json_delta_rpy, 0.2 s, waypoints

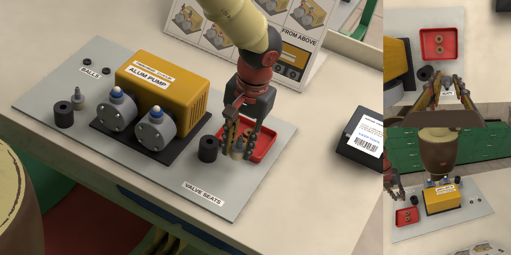R 542 -337 890, 0 0 -100, 5 -100 0, 31. Camera -322 -680 1880, 61 33 -72, 55 -83 9

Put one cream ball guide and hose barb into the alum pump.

{"arm": {"position": {"x": -13.7, "y": 38.8, "z": 40.0}, "rotation": {"roll": 0.3, "pitch": 0.5, "yaw": 0.1}, "grip": 0.16}}
